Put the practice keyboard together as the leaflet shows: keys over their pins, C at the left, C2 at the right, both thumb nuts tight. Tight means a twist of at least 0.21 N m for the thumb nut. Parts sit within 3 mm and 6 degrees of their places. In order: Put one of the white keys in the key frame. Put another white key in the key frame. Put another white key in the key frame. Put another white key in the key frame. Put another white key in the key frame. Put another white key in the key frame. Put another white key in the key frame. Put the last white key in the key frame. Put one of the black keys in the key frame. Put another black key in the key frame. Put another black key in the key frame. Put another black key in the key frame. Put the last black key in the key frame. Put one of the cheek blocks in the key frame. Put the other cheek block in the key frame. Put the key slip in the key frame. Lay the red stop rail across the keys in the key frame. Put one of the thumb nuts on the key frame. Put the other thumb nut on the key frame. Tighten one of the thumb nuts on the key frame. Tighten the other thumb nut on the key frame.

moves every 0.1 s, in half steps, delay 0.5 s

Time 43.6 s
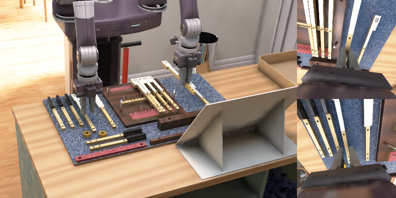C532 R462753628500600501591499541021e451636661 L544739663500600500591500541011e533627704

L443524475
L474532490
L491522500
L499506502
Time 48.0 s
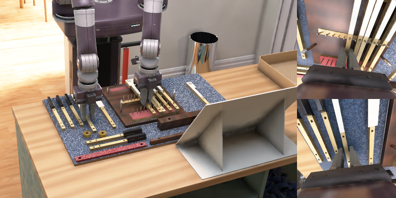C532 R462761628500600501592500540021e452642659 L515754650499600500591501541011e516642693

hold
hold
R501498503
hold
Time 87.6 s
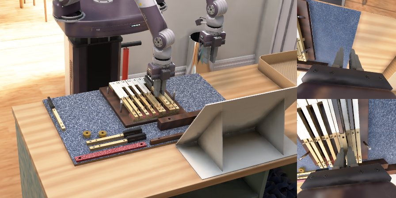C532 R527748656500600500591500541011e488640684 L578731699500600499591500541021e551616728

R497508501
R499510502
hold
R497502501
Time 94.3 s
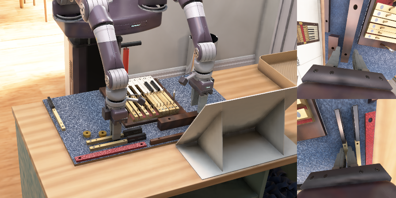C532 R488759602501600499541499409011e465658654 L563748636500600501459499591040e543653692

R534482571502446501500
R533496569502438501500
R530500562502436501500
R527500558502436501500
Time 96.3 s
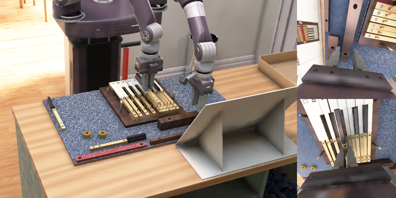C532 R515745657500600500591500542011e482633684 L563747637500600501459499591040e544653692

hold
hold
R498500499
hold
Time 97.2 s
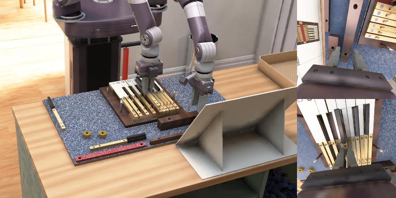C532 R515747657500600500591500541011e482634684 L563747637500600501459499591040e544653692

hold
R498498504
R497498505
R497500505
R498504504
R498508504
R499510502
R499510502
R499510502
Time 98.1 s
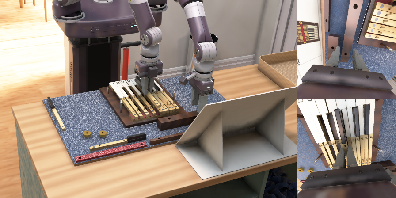C532 R515747657500600500591500541011e482634684 L563747637500600501459499591040e544653692

R499510502
R499510502
R499510502
R499510502
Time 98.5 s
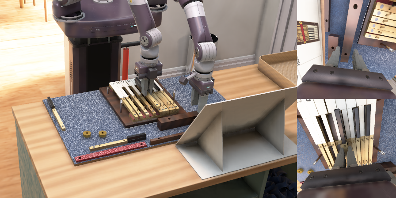C532 R515749657500600500591500541011e483635683 L563747637500600501459499591040e544653692

R499508502
R499504502
hold
hold
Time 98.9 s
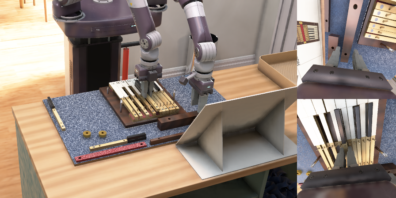C532 R515752657500600500591500541011e484637683 L563747637500600501459499591040e544653692

R498498504500500500510
R498498504500500500507
hold
hold
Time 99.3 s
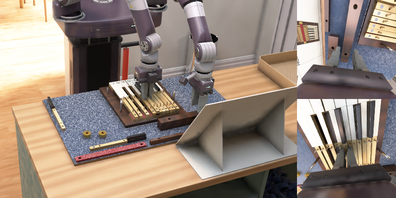C532 R515753657500600500591500541011e484638682 L563747637500600501459499591040e544653692

R497496501
R497482501
R496464500
R481446494
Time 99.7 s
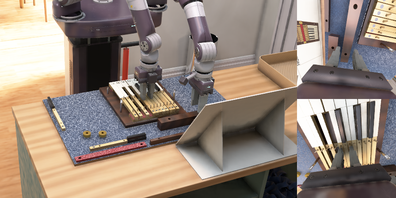C532 R515753658500600500591500541021e484638683 L563747637500600501459499591040e544653692

R457438487
R428454476
R406480468
R395496463
R395500463
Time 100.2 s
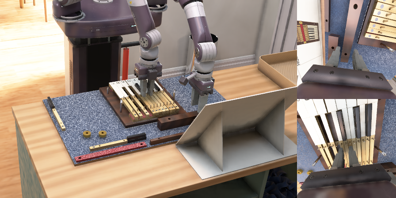C532 R512744656500600500591500541018e481633684 L563748637500600501459499591040e544653692

R394502464
R394500464499500502503
R394500464
R393500466
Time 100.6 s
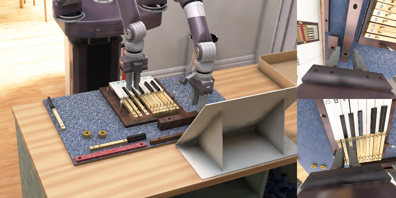C532 R493740649501600500591499541018e469625681 L563747637500600501459499591040e544653692

R394500464
R394500464
R396504465
R399508464
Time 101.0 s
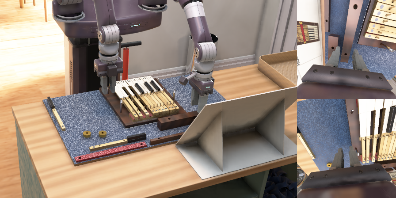C532 R473741642501600500591499541021e456623675 L563747637500600501459499591040e544653692

R406524468
R419542473
R449548485
R478542495
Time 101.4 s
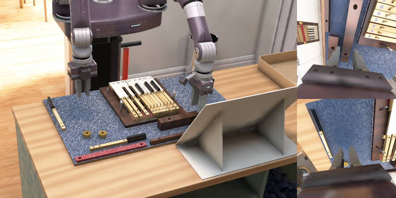C532 R451741635501600500591499541021e443624670 L563747636500600501459499591040e544653692

R494528499
R499514502
hold
hold
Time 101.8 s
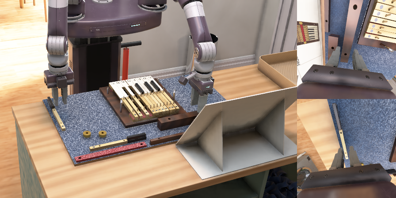C532 R435749629501600501591499541021e434631663 L563747636500600501459499591040e544653692

R501500503
hold
hold
hold
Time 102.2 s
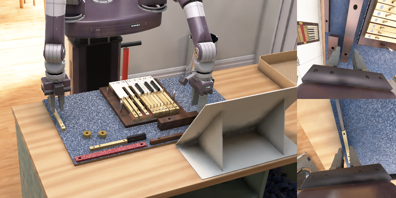C532 R434753628500600500591500541021e433634662 L563747636500600501459499591040e544653692

hold
R500496504
hold
R501498503
hold
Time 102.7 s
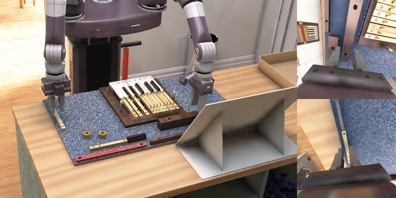C532 R434753628500600500591500541021e433634661 L563747636500600501459499591040e544653692

hold
R501512503
R501526503
R501530503
R501528503
R501520503
R501514503
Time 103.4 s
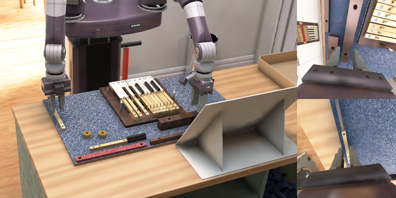C532 R434754629500600500591500541021e433635661 L563747636500600501459499591040e544653692

hold
hold
R499498502500500500479
hold
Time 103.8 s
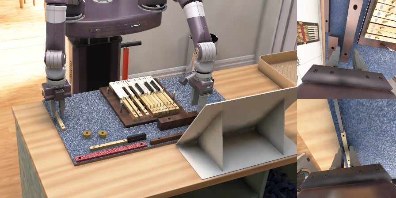C532 R434760629500600501591499541021e434640659 L563747636500600501459499591040e544653692

hold
hold
hold
hold
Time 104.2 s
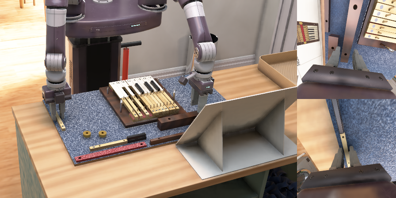C532 R434762629500600500591500541021e433641658 L563747636500600501459499591040e544653692

R501476503
R501452503
R503426504
R511410506
R538416514
R569436520
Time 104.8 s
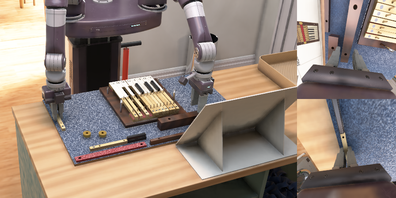C532 R434761629500600501591499541011e433640659 L563747636500600501459499591040e544653692

R593466526
R603488529
R606498531
R606500531
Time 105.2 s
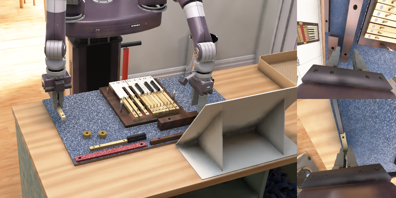C532 R437743630500600499591500541011e436626667 L563747637500600501459499591040e544653692

R608500532
R608500532
R606500531
R607498530
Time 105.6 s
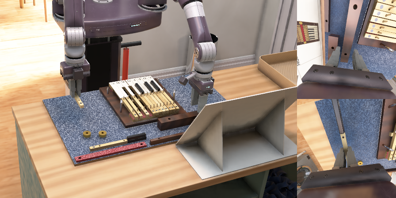C532 R455739634499600500591501541011e448623672 L563748636500600501459499591040e544653692

R606500531
R606502531
R601506528
R590516527
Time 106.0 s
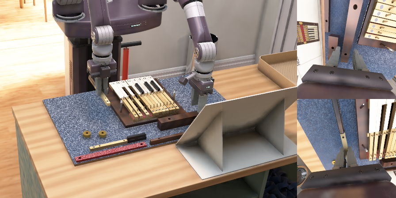C532 R478739640499600500591501541011e461625676 L563747637500600501459499591040e544653692

R558528519
R523536508
R505524503
hold
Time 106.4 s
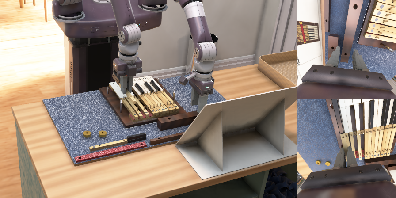C532 R501740646499600500591501541011e474629679 L563747637500600501459499591040e544653692

hold
hold
hold
hold
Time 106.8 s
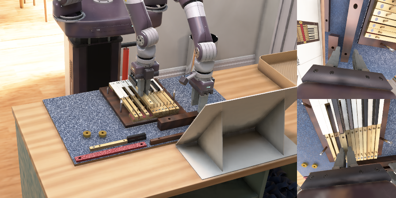C532 R511746649500600501591500541011e480635679 L563748637500600501459499591040e543653692

R497500501
hold
R497498501
R497498501
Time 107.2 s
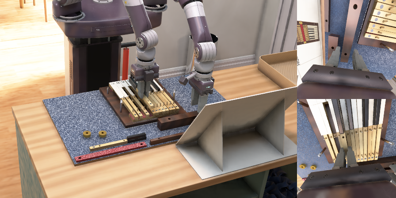C532 R512746649500600500591500541011e480635679 L563747637500600501459499591040e544653692

hold
hold
hold
hold
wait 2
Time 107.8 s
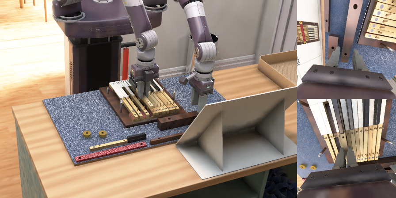C532 R511747649500600500591500541011e479635679 L563747637500600501459499591040e544653692

hold
R496500503
R496506503
R497508501
R499510502
R499510502
R499508502
R499508502
R499510502
R499510502
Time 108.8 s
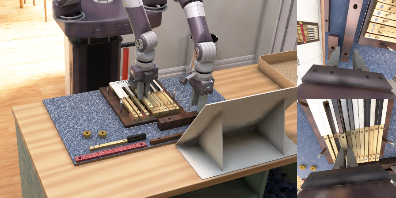C532 R511748649500600500591500541011e480636679 L563747637500600501459499591040e544653692

R499508502
R497508501
hold
R499500502
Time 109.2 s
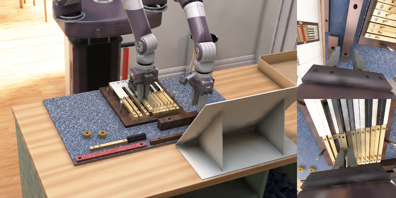C532 R511751649500600500591500541011e481638678 L563747637500600501459499591040e544653692

hold
hold
R499498502499500502510
R497498501499500502507
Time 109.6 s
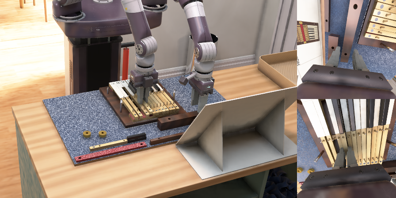C532 R511753649500600500591500541011e481639678 L563747637500600501459499591040e544653692

hold
hold
R499496502
R499484502
